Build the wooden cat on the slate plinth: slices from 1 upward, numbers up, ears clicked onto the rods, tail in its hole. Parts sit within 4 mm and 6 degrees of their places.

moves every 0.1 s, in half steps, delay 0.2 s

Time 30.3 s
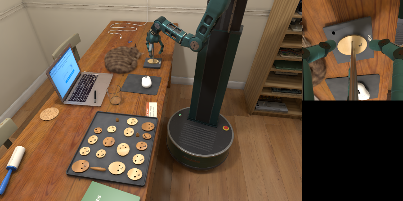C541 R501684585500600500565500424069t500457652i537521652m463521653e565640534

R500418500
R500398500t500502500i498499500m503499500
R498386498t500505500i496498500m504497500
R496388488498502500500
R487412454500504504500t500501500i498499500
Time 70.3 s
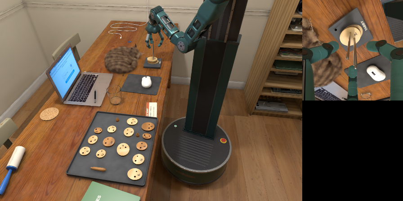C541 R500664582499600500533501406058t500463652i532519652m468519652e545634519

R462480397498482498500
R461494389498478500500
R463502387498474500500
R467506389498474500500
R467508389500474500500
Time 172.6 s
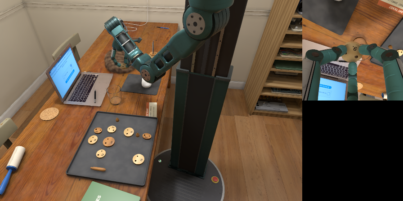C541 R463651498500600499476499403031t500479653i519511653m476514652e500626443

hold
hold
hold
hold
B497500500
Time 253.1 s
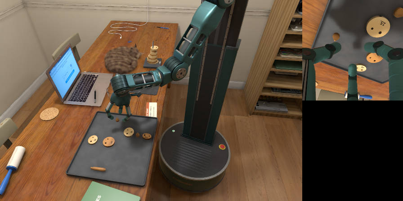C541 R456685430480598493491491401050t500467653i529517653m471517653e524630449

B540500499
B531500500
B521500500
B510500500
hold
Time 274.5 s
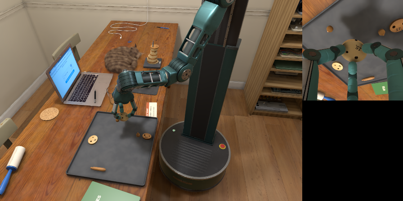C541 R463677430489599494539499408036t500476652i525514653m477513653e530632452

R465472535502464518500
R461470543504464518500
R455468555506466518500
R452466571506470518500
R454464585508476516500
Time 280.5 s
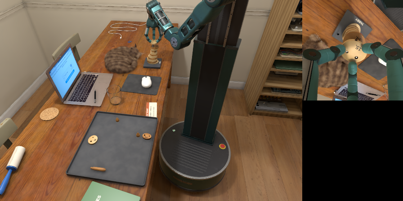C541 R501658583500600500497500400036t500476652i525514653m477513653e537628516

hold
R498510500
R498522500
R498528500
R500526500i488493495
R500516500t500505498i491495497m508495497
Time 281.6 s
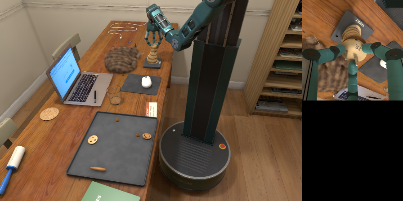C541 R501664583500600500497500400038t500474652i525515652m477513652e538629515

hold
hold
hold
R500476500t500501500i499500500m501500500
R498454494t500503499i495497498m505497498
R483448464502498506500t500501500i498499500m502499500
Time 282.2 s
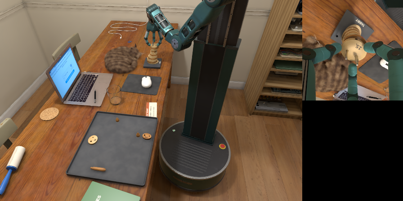C541 R501664583500600500497500400048t500468652i528516653m472516653e538629515

R468458427504496512500i498499499m502499499
R458472399506498514500t500504500i495497499m505497499
R451482391504500516500t500500501i501500500m499500500
R451492389500504516500t500502499i497498499m503498499
R451494389496506514500t500500501i502501501m498501501
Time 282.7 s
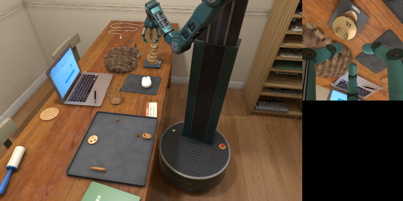C541 R496654571493600504498504400041t500470652i525514652m476514652e537632509

R451496389494508514500t500501500
R451496389494510514500
R453498389494508516500
R451498389496504518500
R449502391499500522500
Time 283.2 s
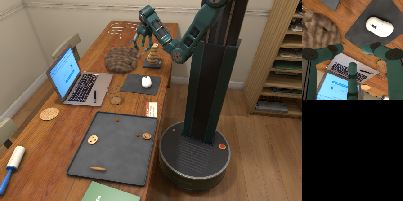C541 R483652542480598504492502400040t500471652i525514652m476514652e537636495

R448504393501496526500
R448506393503492528500
R447508391501492528500
R451510391497494526500
R455516391493498522500
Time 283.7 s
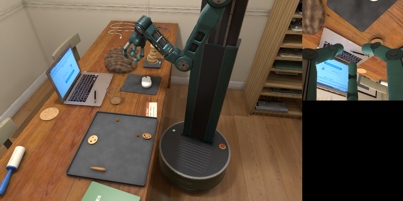C541 R469652515461592504492501400040t500472652i525514652m475514652e541640482

R461522391488506514500
R465526391482514504500
R472530397478520495500
R478534408476526487500
R480540424480530482500
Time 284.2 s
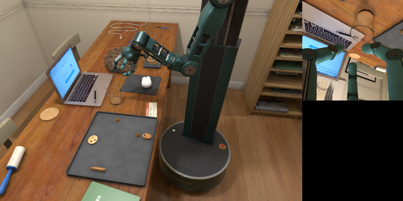C541 R457657487447585500490493401040t500472652i525514652m475514652e542640474

R481546438482528480500
R485544452488520484500
R491536466494512490500
R496522482
hold
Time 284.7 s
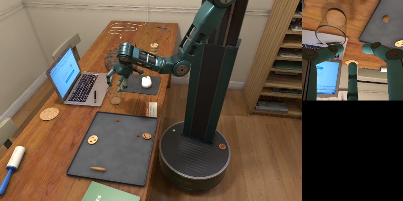C541 R452667468458591497466481408040t500472652i525514652m475514652e530636468

hold
hold
hold
hold
B507500500
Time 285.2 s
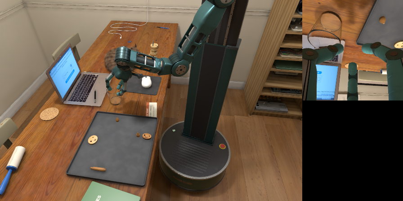C541 R452670466460591497463481409040t500472652i525514652m475514652e529635467

B519500500
R500500496 B534500500
B546500499
B556500499
B562500499
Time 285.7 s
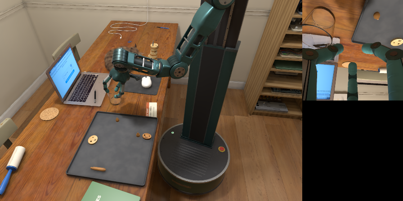C541 R448670458460591496464480409040t500472652i525514652m475514652e527635461

B566500499
B566500499
B563500499
B557500499
B548500499
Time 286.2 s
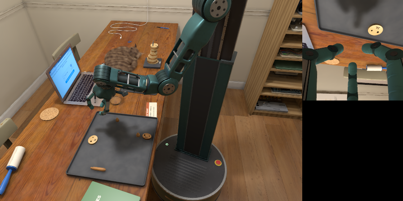C541 R435670429460591497463481409040t500472652i525514652m475514652e513635432

B536500500
B522500500
hold
hold
hold
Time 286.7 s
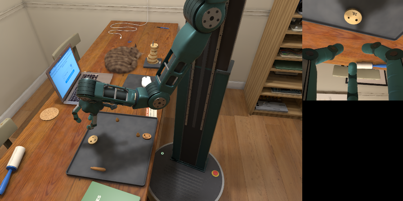C541 R426670411460592497463481409040t500472652i525514652m475514652e504635412

hold
hold
R488512494502494498500
R478526495504490496500
R468542495506490488500
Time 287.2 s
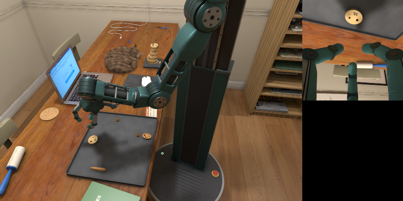C541 R426670411460592497463481409040t500472652i525514652m475514652e504635412

R468554493505492476500
R482556492503498468500
R502552496501504466500
R522550499503506466500
R530548501503506468500
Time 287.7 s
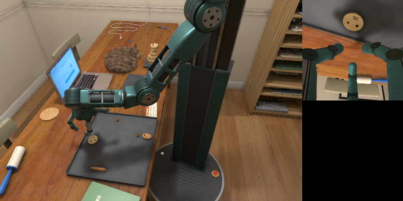C541 R421682410477597498466490406040t500472652i525514652m475514652e493629410

R528540503501506474500
R518528504502506482500
R508514500
R502504498500502498500
hold
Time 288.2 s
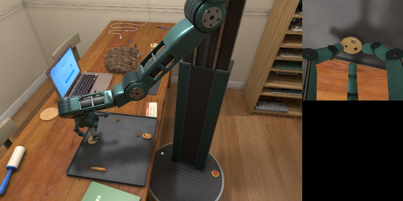C541 R427692410500600500460500408040t500472652i525514652m475514652e483620408

hold
R500510504
R498520506
R498526506
R498526504
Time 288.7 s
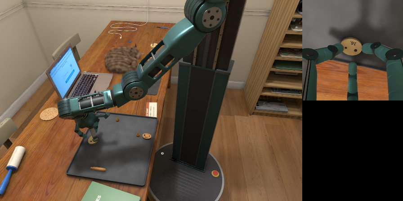C541 R427694411500600500460500408040t500472652i525514652m475514652e483620408

R500522502
R500516500500500500500
R500508500
R500504500
hold
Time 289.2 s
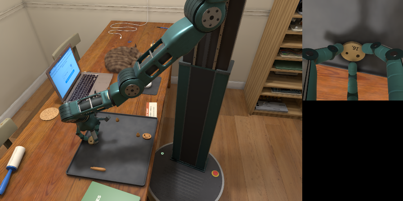C541 R427699411500600500460500408040t500472652i525514652m475514652e480617408

Rt500505500i496498500m504498500
hold
hold
Rt500505500i496497500m504498500
Rt500505500i496497500m504498500
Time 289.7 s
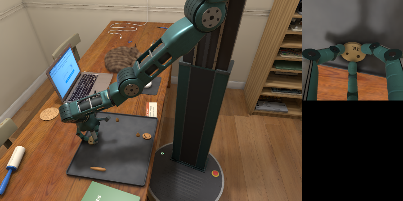C541 R427699411500600500460500408034t500475652i523513652m478513652e479616408

Rt500505500i499500500m501500500
Rt500502499i496498498m503498498
Rt500505497i492495496m507496496
Rt500508496i488493495m512493495
Rt500509496i487493494
Rm512493495
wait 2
R502498500
R502490500
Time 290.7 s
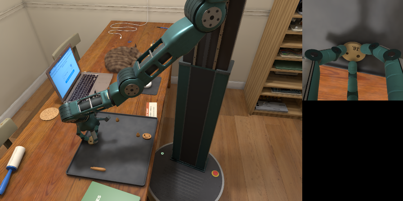C541 R427699411500600500460500408032t500478652i522513653m478512653e479616408

R500470500
R498450502500498500500
R496434506500490500500
R492430512500478500500
R480438514500468500500
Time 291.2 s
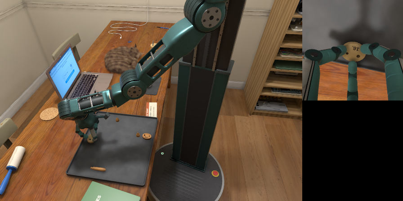C541 R427694411500600500460500408032t500478652i522513653m478512653e482619409

R466452517500462500500
R454460517500460500500
R446460521498458500500
R439458527498458502500
R433456538500460502500
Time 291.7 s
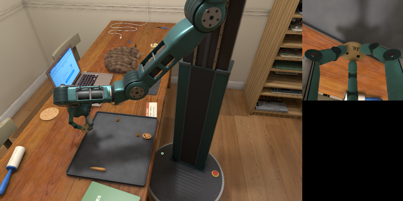C541 R420679415500600500486500401032t500478652i522513653m478512653e483620410

R429452552500462502500
R430450566500464502500
R444450583500474504500
R466452597
R500456604500504502500
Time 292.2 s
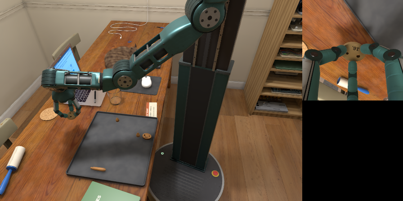C541 R404668426500600498521498402032t500478652i522513653m478512653e473611416

R530462603500514502500
R558468597502522502500
R576472588502528500500
R586476578502532498500
R590480574502532498500
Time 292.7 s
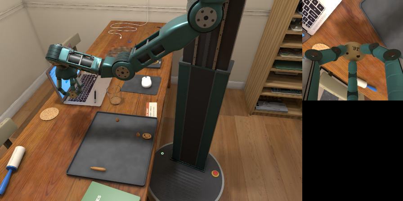C541 R405657452498600499518499402032t500478652i522513653m478512653e474612428

R592482574502530498500
R592482576500528498500
R586484582500522498500
R578484588500516498500
R568488596500510498500
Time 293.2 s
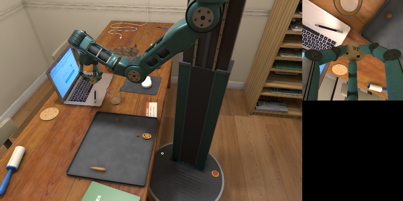C541 R428652471498600500492500400032t500478652i522513653m478512653e485622437

R562488601
R562492603
R564494601502502498500
R572498594502508498500
R580500588500514498500
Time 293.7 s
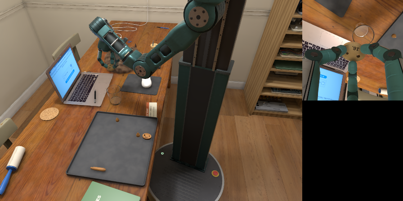C541 R446649495499600500484500401032t500478652i522513653m478512653e493624449

R584506582500524500500
R578510578500530500500
R556514567500524498500
R533514553502512498500
R513508528
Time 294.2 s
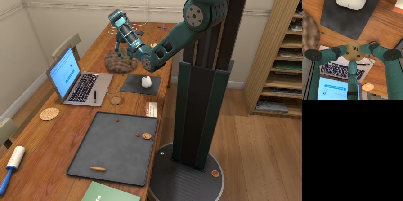C541 R466649518499600500469499405032t500478652i522513653m478512653e502624460

R504504510
R500500500500500500500
R500500498
B499500500
B493500500
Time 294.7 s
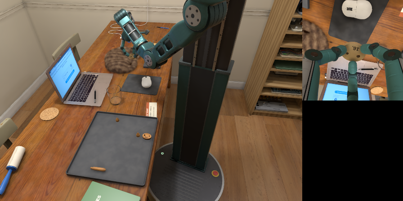C541 R470651525500600500464500407032t500478652i522513653m478512653e503622464

B481500500
B467500501
B454500502
B444500502
B437500502
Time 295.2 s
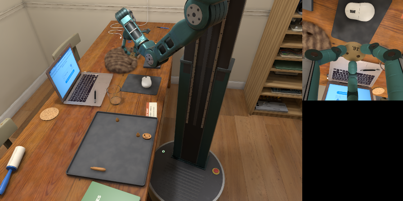C541 R472651530500600501464501407032t500478652i522513653m478512653e506622470

B434500502
B434500503
B437500503
B443500502
B453500502
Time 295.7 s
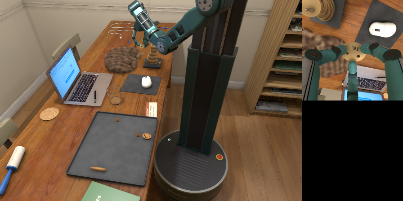C541 R486651559500600500464500407032t500478652i522513653m478512653e519622498

B465500501
B478500501
hold
hold
hold
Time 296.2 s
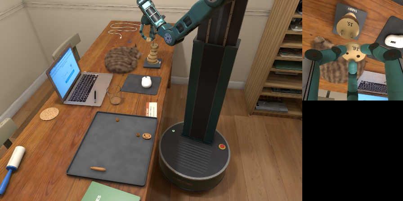C541 R495652579500600499465499406032t500478652i522513653m478512653e528622518

hold
hold
R502500504
hold
hold
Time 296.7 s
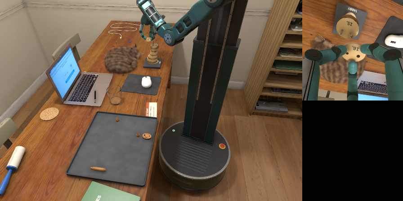C541 R494651578500600500465500406032t500478652i522513653m478512653e528622518

R516502510
R533504521
R539512525500502500500
R531518521
R518516512
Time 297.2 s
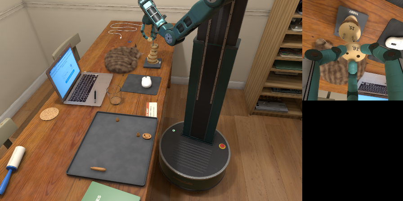C541 R497652580500600500465500406032t500478652i522513653m478512653e530623519

hold
hold
hold
hold
R500500500
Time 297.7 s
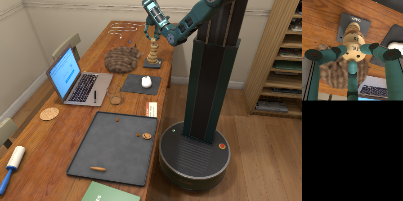C541 R501654583500600500464500407032t500478652i522513653m478512653e532624519

R500502500
R498506500
R500510500
R500510500
R500510500
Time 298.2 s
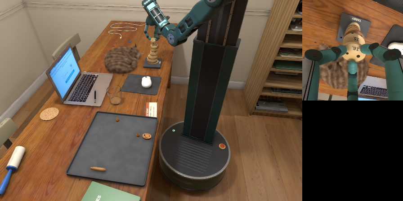C541 R501655583500600500464500407032t500478652i522513653m478512653e532624519

R500510500
R500514500
R500512502
hold
hold
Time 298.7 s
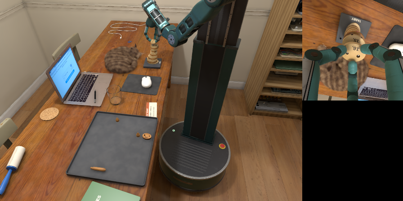C541 R501658583500600500464500407032t500478652i522513653m478512653e533625519

hold
R500512500
R500524500
R500522500t500505497i491495496m509495496
Rt500498499i498499498m502499498
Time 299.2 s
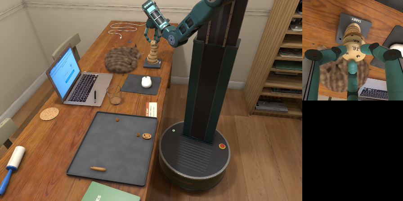C541 R501660583500600500464500407032t500478652i522513653m478512653e533625518

Rt500493501i502501500m497502500
Rt500493501i503502500m496502500
hold
hold
hold
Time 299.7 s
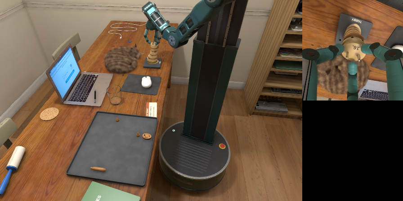C541 R501662583500600500464500407039t500472653i524514652m476514652e534626518

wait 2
R500476500t500505500i496497500m504498500
R502454492
R513446460502496502500t500502500i498499500m502499500
R524460423502494504500t500504498i495497498m505497498
R534484395502494504500t500501500i499499500m502499500
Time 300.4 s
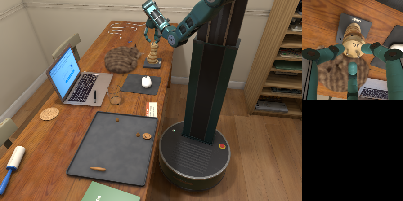C541 R501657583500600500464500407036t500475653i523513653m477513652e533625518

R535506385502494502500t500503499i496498499m503498499
R537524383t500505499i494496498m506497498
R535530387498498500500t500499501i501500501m499500501
R535536389498498502500t500498501m498501501
R535540389500496502500
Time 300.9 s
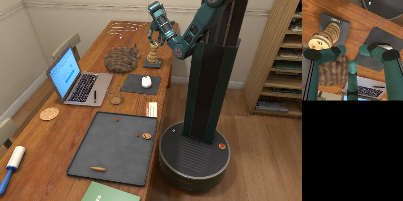C541 R509654558497600503469502405026t500478652i518510651m481511651e542636502

R535544389500492504500i502501500
R535548391500490506500
R534552395500490506500
R532558399500492504500
R532564401496498502500
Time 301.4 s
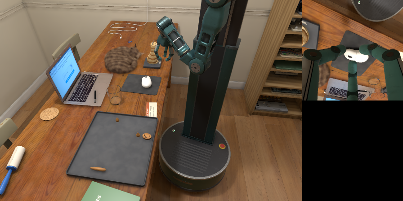C541 R517664530494600504473502404030t500476653i520512652m480512652e561644480

R532568405494504498500
R530576413492512492500
R524580425494516488500
R519570446496516488500
R511554466496510492500
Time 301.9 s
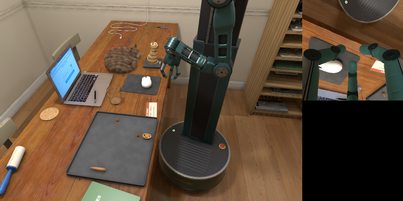C541 R525681506494600502473501404031t500476653i521512652m480512652e585642471

R506530484
hold
hold
R500500500
hold
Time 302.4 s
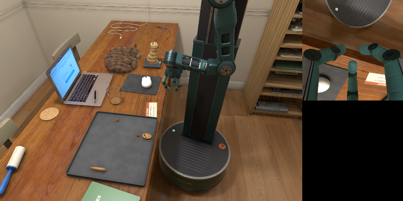C541 R528692497500600500466500406031t500476653i521512652m480512652e587641474

B506500500
B515500500
B527500500
B538500500
B549500499
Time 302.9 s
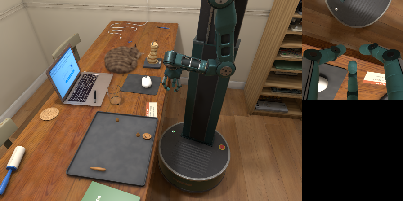C541 R527692495500600499466499406031t500476653i521512652m480512652e586641471

B557500499
B563500499
B568500500
B571500500
B572500500
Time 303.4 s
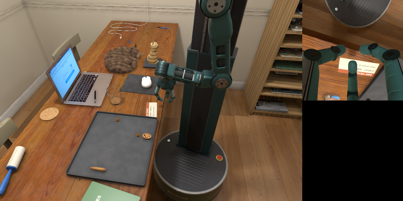C541 R515692469500600500466500406031t500476653i521512652m480512652e576641449

B570500500
B567500500
B562500500
B556500499
B547500500
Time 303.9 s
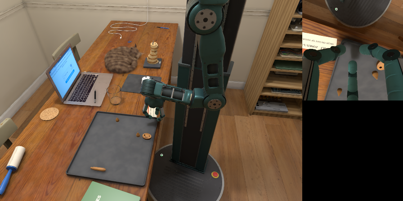C541 R501692437500600500466500406031t500476653i521512652m480512652e561641416

B537500500
B526500500
B514500500
hold
hold
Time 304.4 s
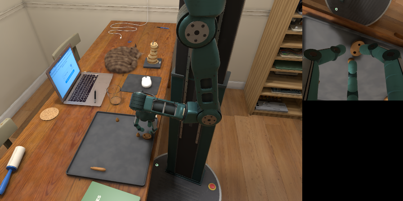C541 R492693418500600500466500406031t500476653i521512652m480512652e552641396

hold
hold
hold
R496500490
R496502486
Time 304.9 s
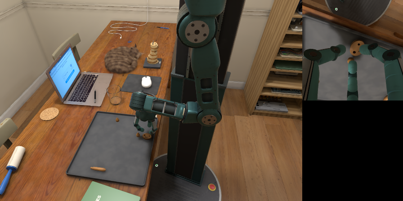C541 R492692419500600500466500406031t500476653i521512652m480512652e552641395

R496510488
R496518492
R496526492
R496528490
R498524494
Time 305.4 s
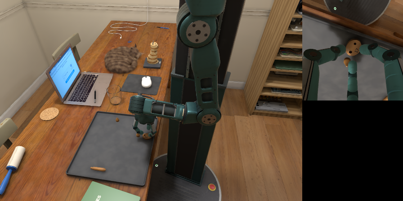C541 R491695416500600500466500406031t500476653i521512652m480512652e551642396

R500516498
R500508500
hold
hold
Rt500505500i496498500m504498500
